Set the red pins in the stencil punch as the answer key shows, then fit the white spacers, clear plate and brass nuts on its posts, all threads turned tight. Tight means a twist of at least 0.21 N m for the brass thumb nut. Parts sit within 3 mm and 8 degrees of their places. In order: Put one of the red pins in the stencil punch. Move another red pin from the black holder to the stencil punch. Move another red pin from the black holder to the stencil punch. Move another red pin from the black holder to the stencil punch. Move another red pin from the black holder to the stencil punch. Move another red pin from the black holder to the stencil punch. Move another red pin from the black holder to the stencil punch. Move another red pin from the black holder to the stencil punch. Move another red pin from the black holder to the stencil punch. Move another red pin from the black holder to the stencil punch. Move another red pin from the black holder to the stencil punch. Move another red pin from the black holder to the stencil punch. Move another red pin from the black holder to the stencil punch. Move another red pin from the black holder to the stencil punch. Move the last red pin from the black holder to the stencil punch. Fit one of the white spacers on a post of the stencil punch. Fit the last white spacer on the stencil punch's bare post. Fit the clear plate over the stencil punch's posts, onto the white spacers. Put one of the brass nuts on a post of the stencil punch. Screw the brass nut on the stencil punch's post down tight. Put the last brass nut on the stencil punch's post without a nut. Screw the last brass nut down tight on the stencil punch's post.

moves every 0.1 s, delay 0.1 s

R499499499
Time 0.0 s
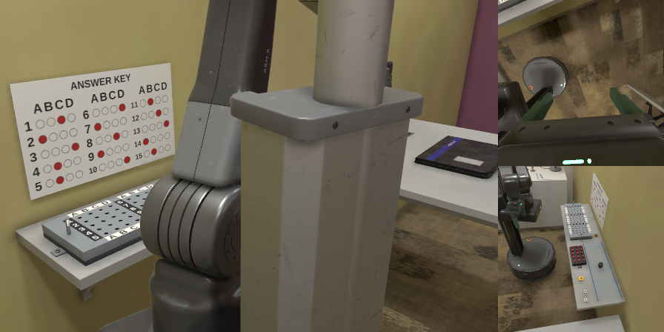C521 R558566479500600500580500559110e503471413

B500498501
B500491502
R500500500 B500482505
B500473508
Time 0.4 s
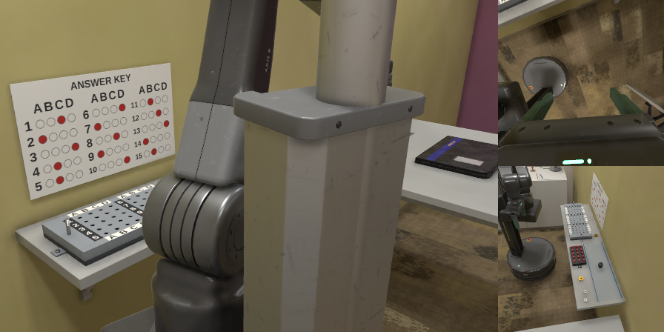C521 R559566480500600500580500560110e504471414

B500465510
B500457512
B500450514
B500444516
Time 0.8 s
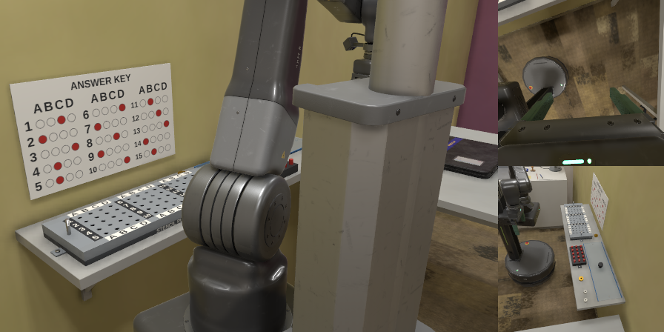C521 R568566492500600500578500562110e514471423

B500439517
B501434518
B501431519
B501429520
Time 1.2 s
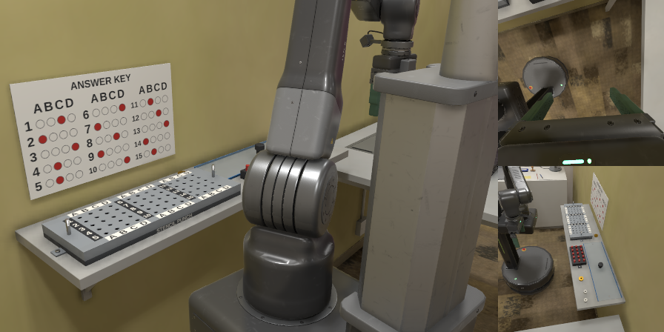C521 R583566512500600500575500566110e532471440

B501429520
B501429520
B500431520
B500433519
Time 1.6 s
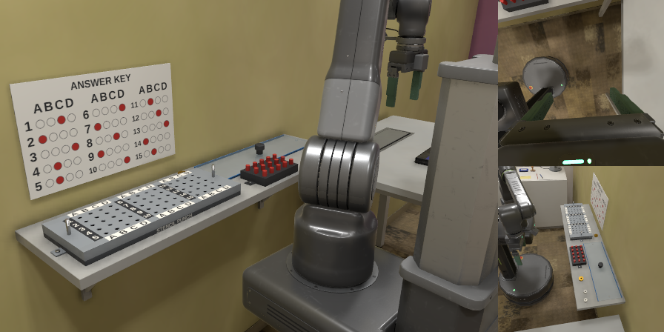C521 R598566536500600500571500571110e551471460

B500437517
B501442516
B501448515
B500454513
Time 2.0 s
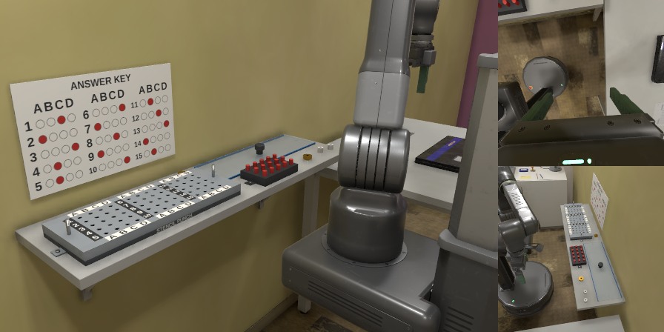C521 R610566557500600500567500574110e567471480

B500461511
B500470509
B500478506
B500487503
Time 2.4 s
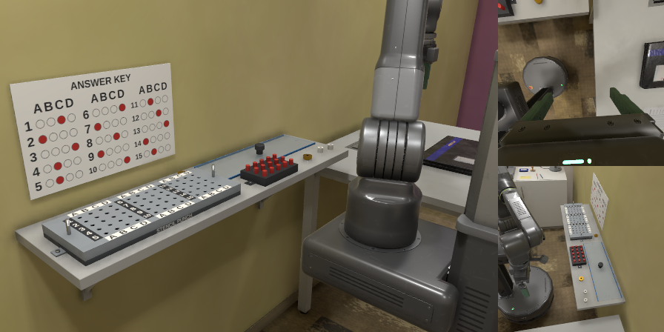C521 R617566570500600500565500576110e577471492

hold
hold
R491499497500500500460 B500500500
R482500496500500500460
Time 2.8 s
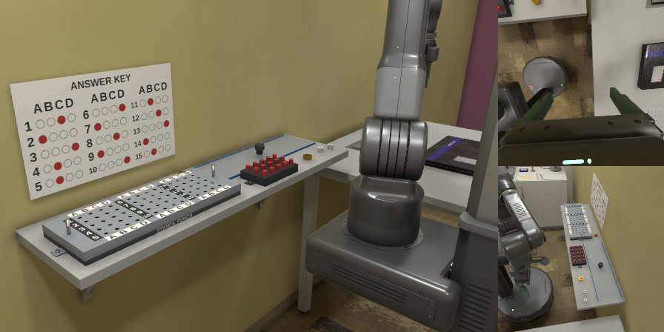C521 R617566571500600500565500576110e579471495

R468500493500500500460
R456499490
R447499488500500500460
R445500488500500500460
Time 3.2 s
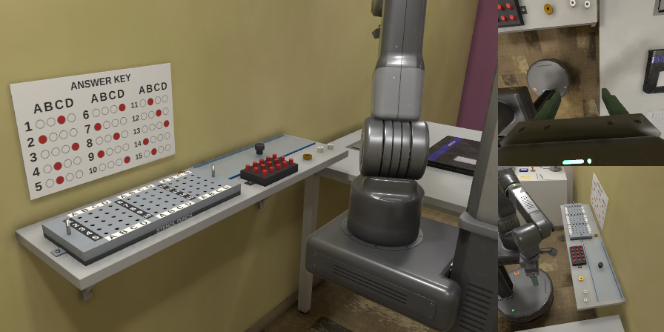C521 R602566568500600500565500576067e574469490

R446500487500500500461
R446499487
R446499487
R446500488
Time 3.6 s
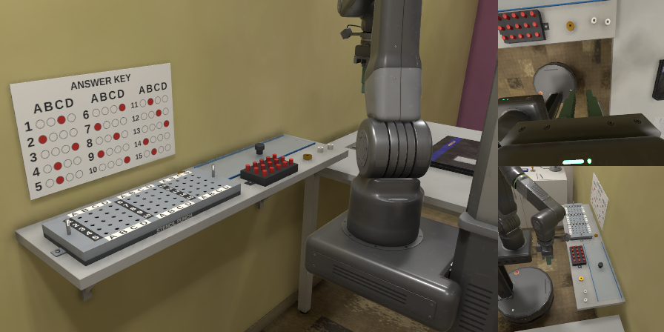C521 R579566564501600500565500576020e568466483

R445500488
R445500487
R446502487
R447504488
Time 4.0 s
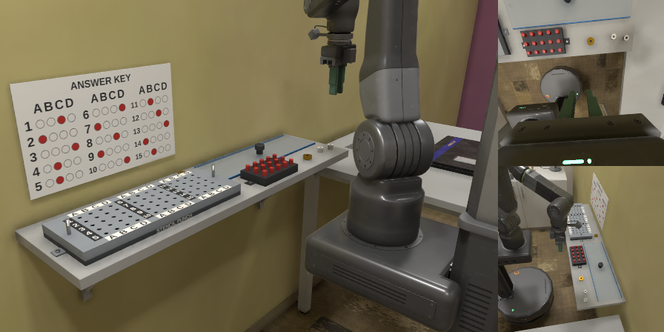C521 R555566559501600500565500576020e563465478

R447509488
R447514488
R449520489
R452524490
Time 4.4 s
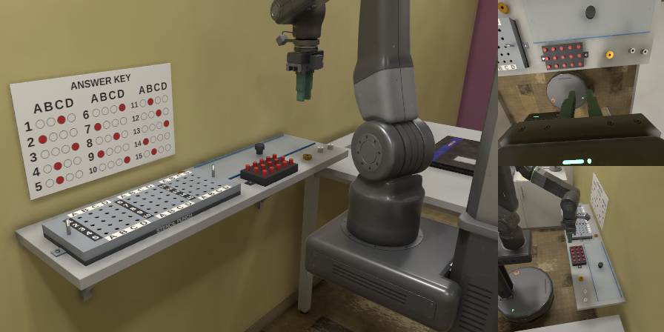C521 R533571555501600500565500576020e557466478

R454528490
R456532490
R460536491
R463539492
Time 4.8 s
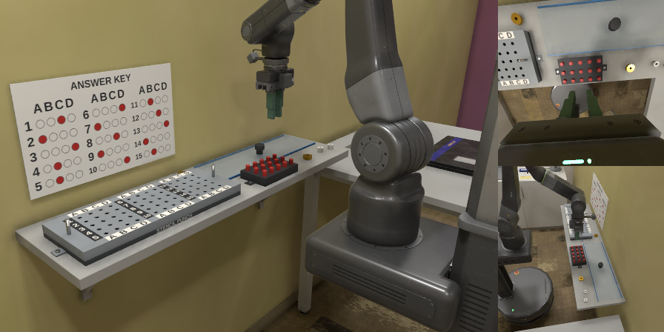C521 R513584551501600500565500576020e547469484

R466541493
R471540493
R479531495
R487520496
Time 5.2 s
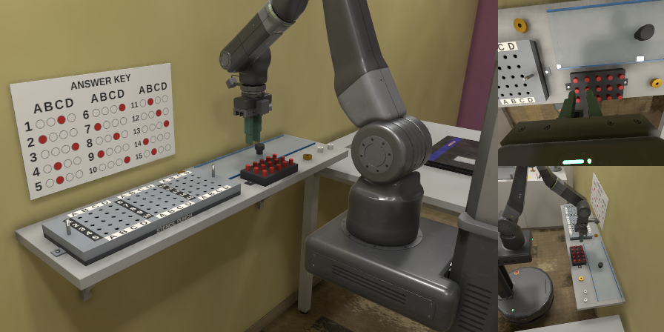C521 R500601549501600500565500576020e534475492

R495509498
hold
R501499499
hold
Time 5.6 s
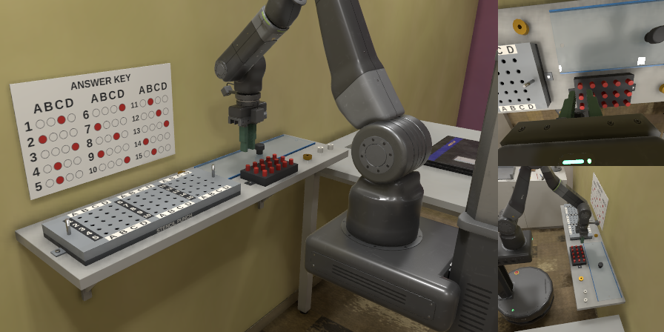C521 R497605548500600500565500576020e529478495

hold
hold
R501499499
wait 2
R501507497
R501515496
R501522497
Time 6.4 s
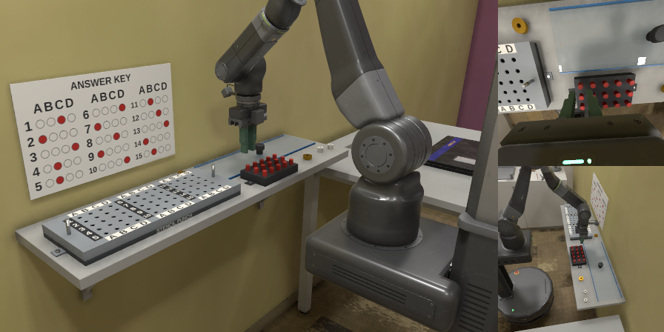C521 R497607548500600500565500576020e529478495

R501523499
R501520499
R501515499
R501510499
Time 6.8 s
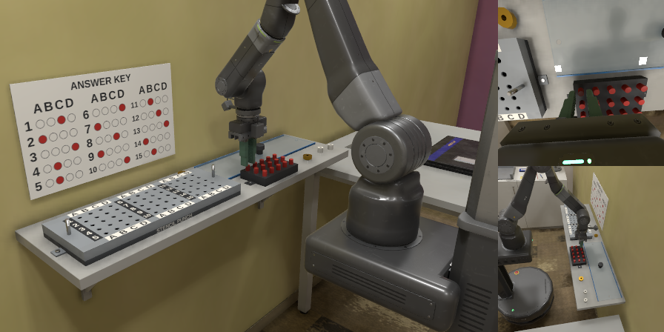C521 R497616547500600500565500576020e524482499

R501506499
R500503499
hold
hold
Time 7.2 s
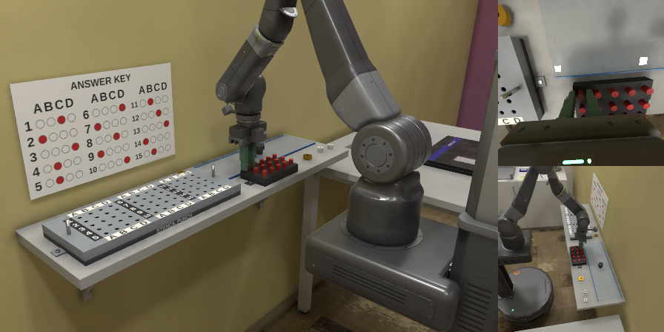C521 R497618547500600500565500576020e523484501

R501499500501501500486
hold
R501499499500500500500
hold
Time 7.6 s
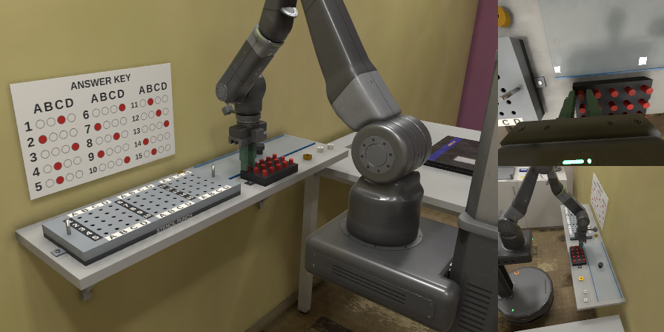C521 R498618547500600500565499576020e523484501

hold
hold
R500498499
R500491499
R500481499
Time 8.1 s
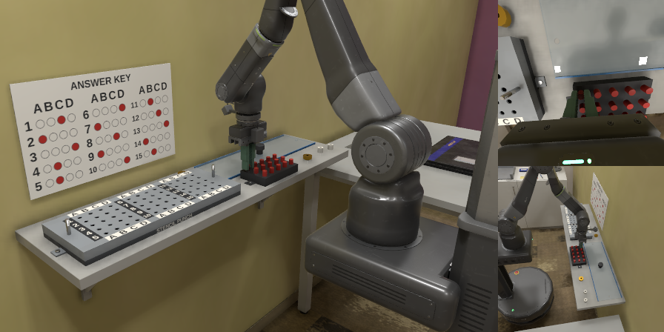C521 R497618547500600500565500576011e523484500

R499467498
R495456494
R483457484
R471466474
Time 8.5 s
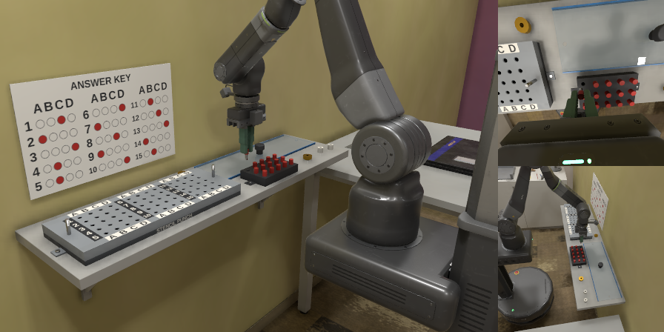C521 R496603546500600500565500576011e529478494

R462478467
R459487464
R457493463
R457496462
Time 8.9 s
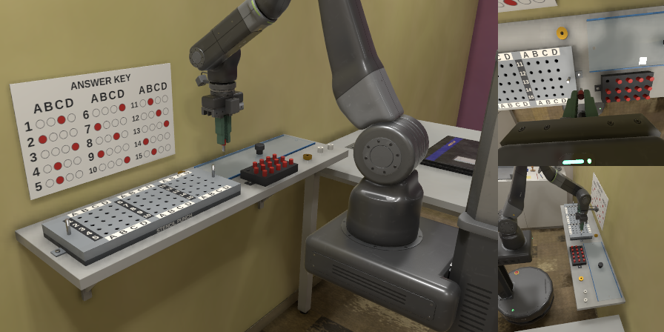C521 R479595532501600501565499576011e528475483

R457498462
R458500462
R458500463
R458500463
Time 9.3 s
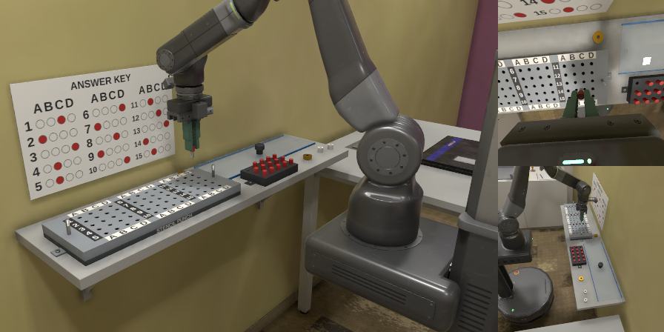C521 R460594517501600500565499576011e520477477

R458501463
R458503463
R458504463
R458506463
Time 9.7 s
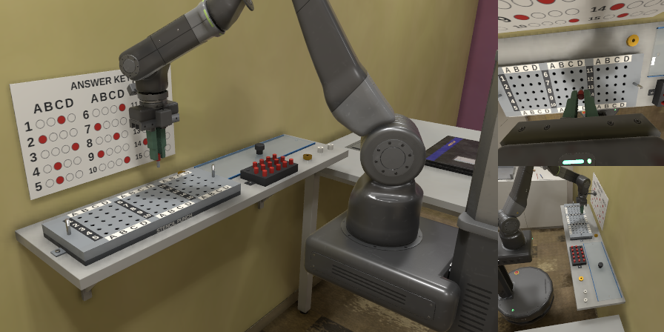C521 R441595501501600500565499576011e510481471

R459510463
R460515464
R463521467
R467524471
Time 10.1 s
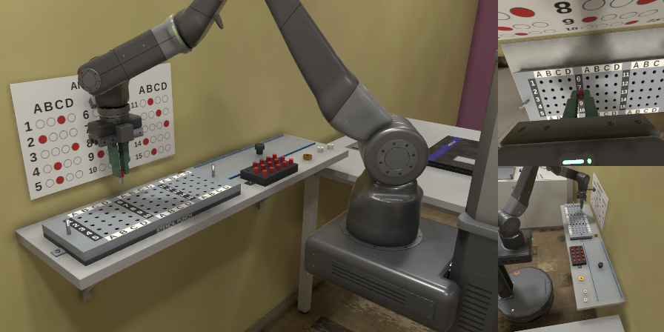C521 R423601486501600500565499576011e498490464

R478522480
R488517489
R496509496
R499502499
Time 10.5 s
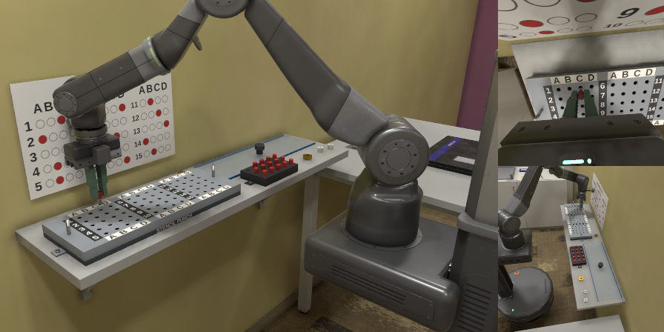C521 R414610479501600500565499576011e488499460

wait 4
R502499501
hold
R502498501
hold
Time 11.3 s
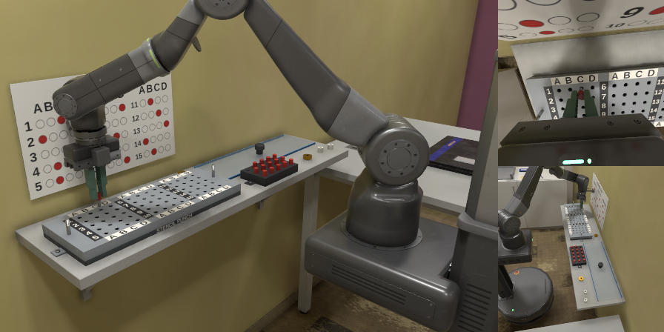C521 R414610479500600500565500576011e488499460

hold
R502506500
R503513499
R502516499
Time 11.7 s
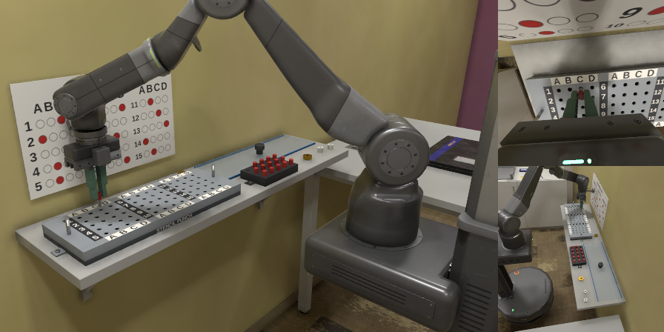C521 R414611479500600500565500576011e488499460

R502514500500500501510
R501508500
R502502500500500500500
hold
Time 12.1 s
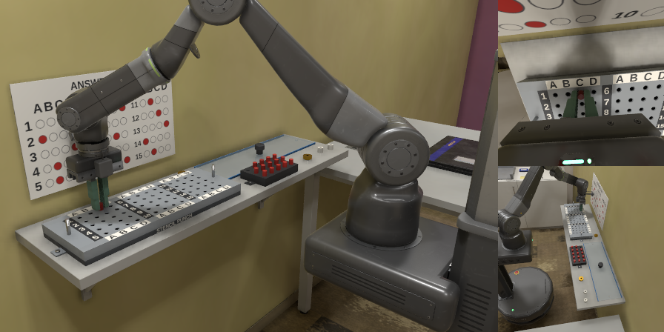C521 R414616479500600500565500576015e486502460

R501498500
R501491500
R502483501
R509474506
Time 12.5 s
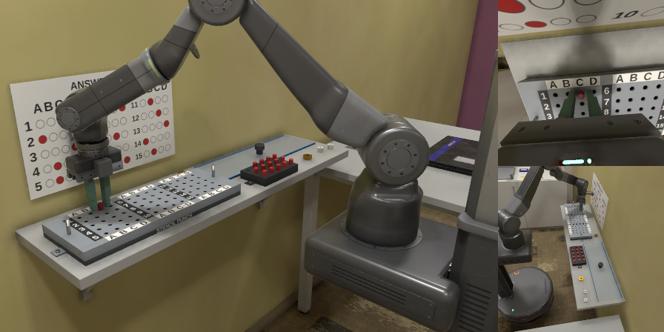C521 R414616479500600500565500576022e486501460

R518469513
R530474522
R539483528
R543491532
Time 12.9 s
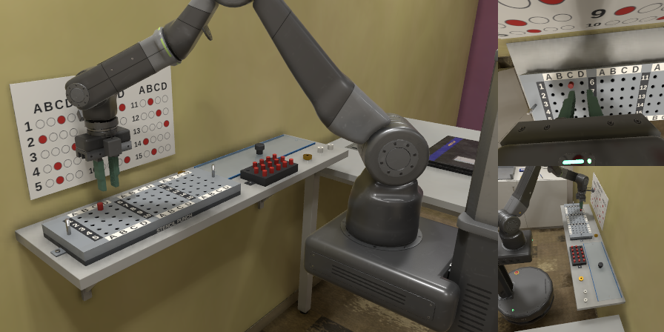C521 R421605484500600500565500576022e494493462

R544495532
R545498532
R545499532
R545499533
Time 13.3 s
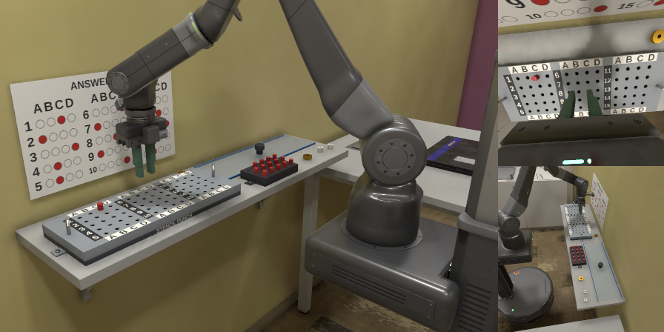C521 R440603497500600500565500576022e505484468

R544499533
R544499532
R545499532
R545499532
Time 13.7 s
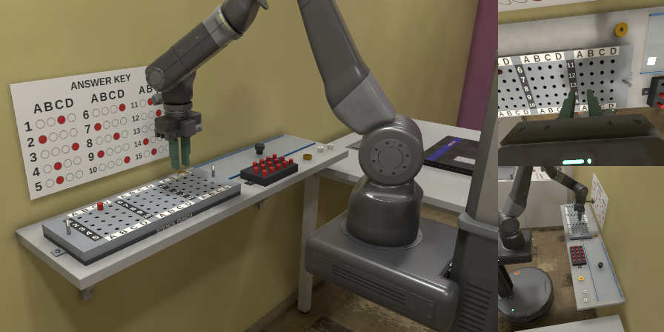C521 R458602510500600500565500576022e515479475

R545499532
R544501532
R544502532
R544504532
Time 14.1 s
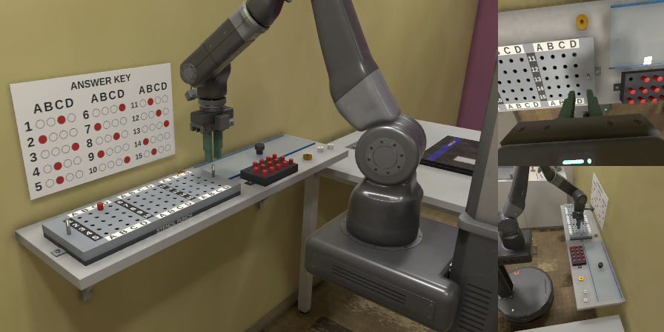C521 R477603524500600500565500576022e524476481

R543507532
R541513530
R536517527
R526517518
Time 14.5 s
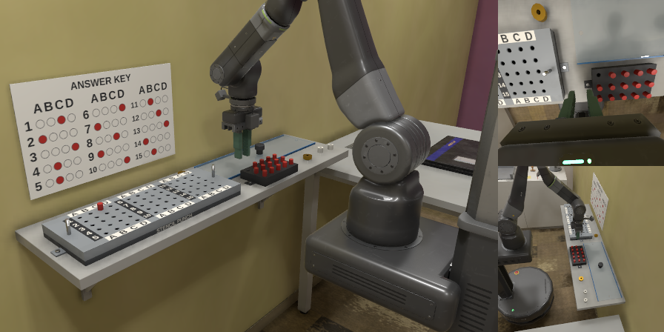C521 R496606537500600500565500576022e529476489

R516514510
R507507504
hold
hold
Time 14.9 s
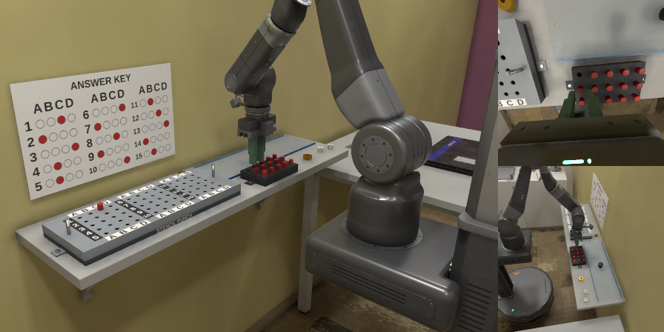C521 R504612543500600500565500576022e529478495

hold
hold
R500500499
R499500498
hold
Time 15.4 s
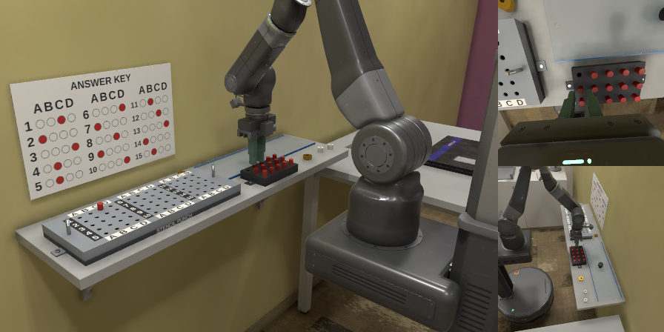C521 R504612543500600500565500576022e529478495

hold
hold
R501507499
R501514500
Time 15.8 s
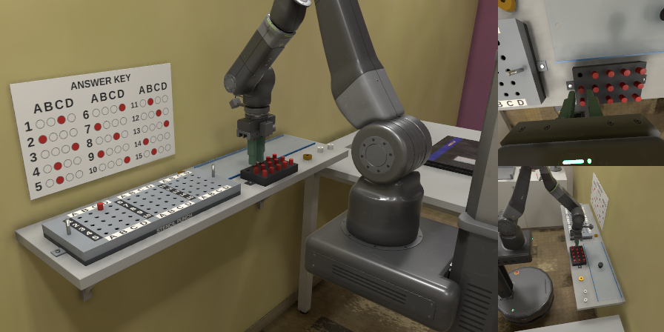C521 R503612542500600500565500576022e529478495

R501515500
R501511499
R501506499
hold
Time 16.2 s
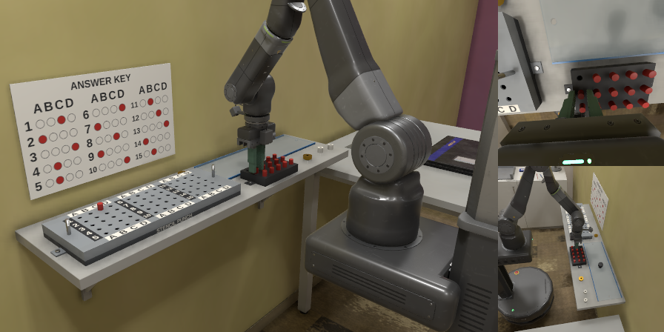C521 R503618542500600500565500576022e526481498

hold
R500499499500500500485
hold
hold
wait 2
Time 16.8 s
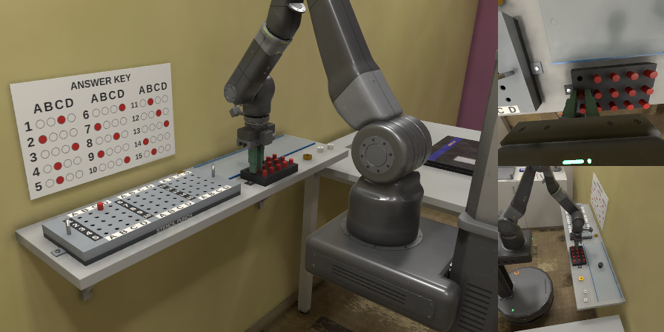C521 R503618542500600500565500576012e525481498

hold
R501498499
R501491499
R501482499
R499472498
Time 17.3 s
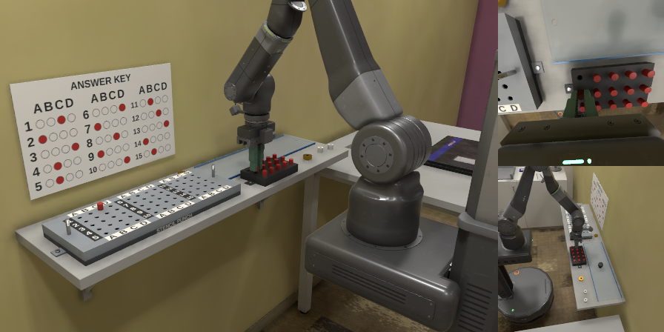C521 R503616542500600500565500576011e526481498

R495468495
R483473484
R471483474
R463492466
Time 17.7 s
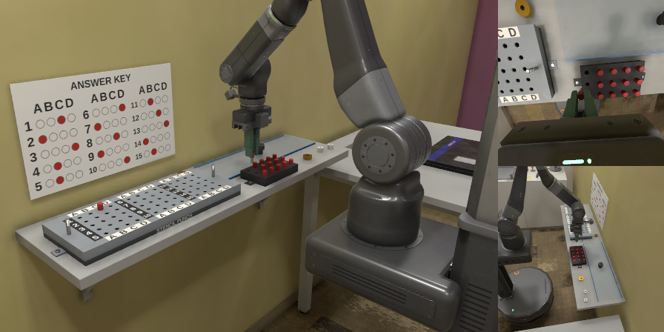C521 R498605538500600500565500576011e531475490

R460498463
R458500462
R458500463
R458499463
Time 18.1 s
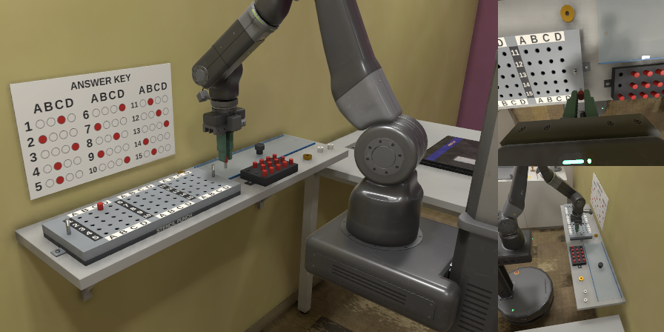C521 R480604523501600500565499576011e525475482

R459499462
R459500462
R459500463
R459500463
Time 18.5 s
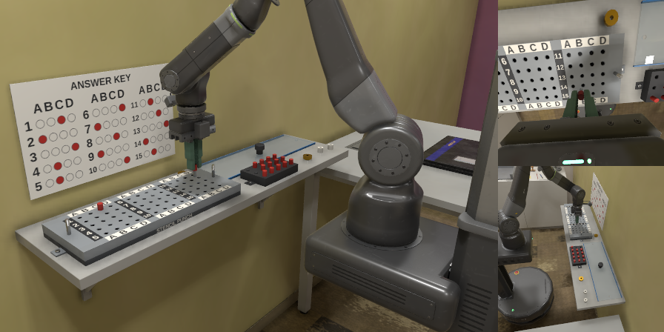C521 R462604508501600500565499576011e517478474

R459499463
R459499463
R459499463
R459500463
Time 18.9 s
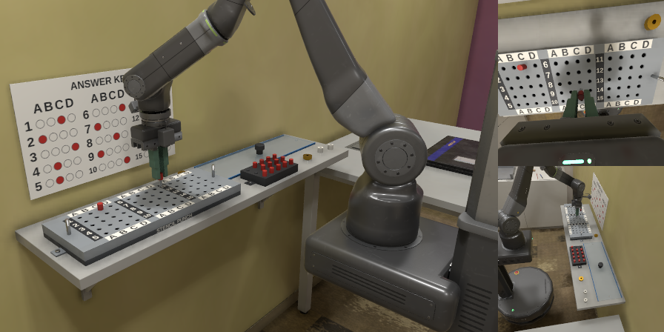C521 R444604492501600500565499576011e508482467

R459500463
R459500463
R460502464
R461506465
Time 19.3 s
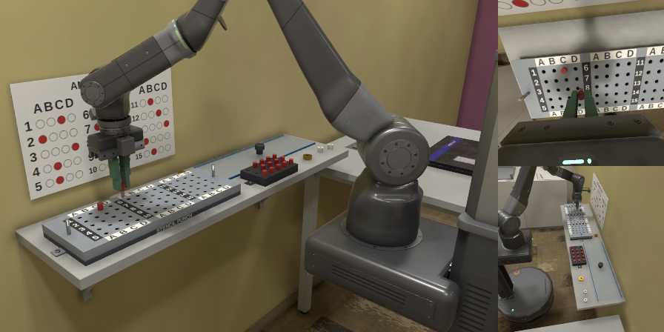C521 R425604477501600500565499576011e498489460

R464510468
R474511476
R485511486
R495506494
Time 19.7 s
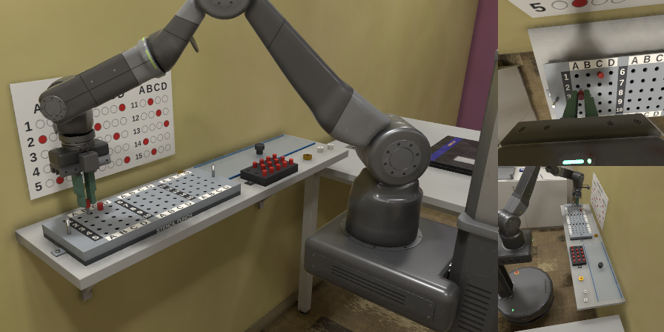C521 R411609465501600500565499576011e488499453

hold
hold
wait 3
R502499501
R502499502
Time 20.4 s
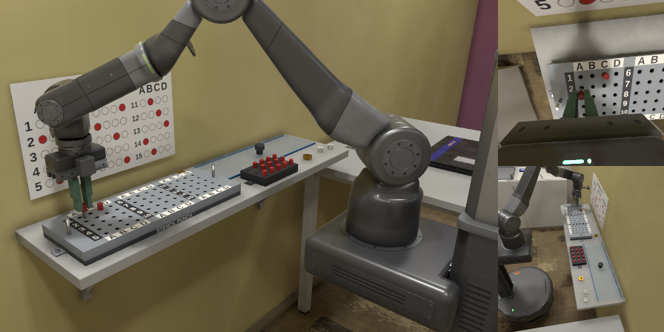C521 R410610464500600500565500576011e487500452

hold
hold
hold
R501505500
R501512500
